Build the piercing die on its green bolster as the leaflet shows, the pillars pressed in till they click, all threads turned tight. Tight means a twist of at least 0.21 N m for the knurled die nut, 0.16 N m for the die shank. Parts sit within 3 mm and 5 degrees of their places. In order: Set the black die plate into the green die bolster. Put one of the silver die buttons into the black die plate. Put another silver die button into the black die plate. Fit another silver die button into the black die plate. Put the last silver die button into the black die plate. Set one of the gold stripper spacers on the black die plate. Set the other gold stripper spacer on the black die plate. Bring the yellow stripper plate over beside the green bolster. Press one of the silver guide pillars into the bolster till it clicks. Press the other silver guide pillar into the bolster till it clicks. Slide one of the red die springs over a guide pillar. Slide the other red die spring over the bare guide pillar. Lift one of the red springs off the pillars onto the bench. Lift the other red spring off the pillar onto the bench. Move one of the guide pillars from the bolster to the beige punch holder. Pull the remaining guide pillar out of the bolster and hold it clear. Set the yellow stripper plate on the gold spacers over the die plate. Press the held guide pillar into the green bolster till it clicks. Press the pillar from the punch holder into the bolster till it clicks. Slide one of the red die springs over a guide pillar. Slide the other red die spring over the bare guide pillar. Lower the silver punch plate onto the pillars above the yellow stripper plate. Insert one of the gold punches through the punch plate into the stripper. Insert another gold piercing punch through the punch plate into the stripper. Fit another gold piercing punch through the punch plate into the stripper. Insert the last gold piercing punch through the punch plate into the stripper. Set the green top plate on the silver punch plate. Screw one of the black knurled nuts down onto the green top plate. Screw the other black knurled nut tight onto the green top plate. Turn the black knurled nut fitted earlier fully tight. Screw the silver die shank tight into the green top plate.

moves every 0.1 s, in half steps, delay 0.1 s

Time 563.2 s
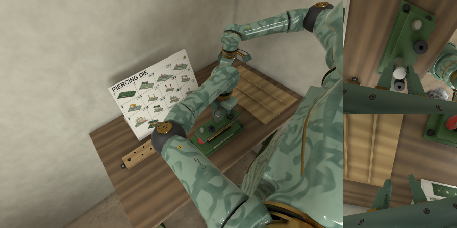C552 R547659423500600500452500412035e618591413 L529659364499600501563501422026e484602306

L498498499500610498500
L498498499500610498500
L498498499500610500500
L498498499500610500500e509528494
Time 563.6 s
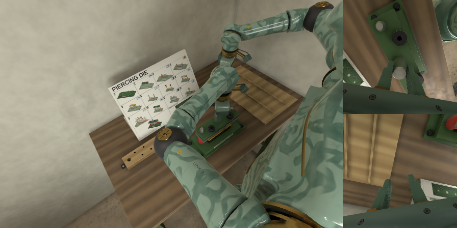C552 R547659423500600500452500412035e618590413 L529660363500600501496501400026e485607305

L496498501500610500500
L498498500500610500500
L498498500500610500500
L499498502500610500500e513528495
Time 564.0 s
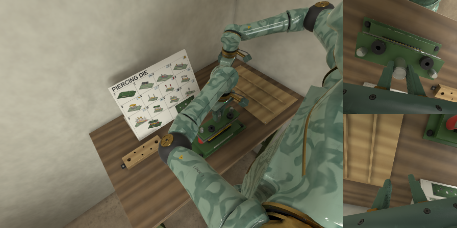C552 R547659423500600500452500412035e618590413 L529660363500600500418500443026e487613304

L499498502500610498500
L500498502501612498500
L500496502501612498500
L500496502501610498500e516526496
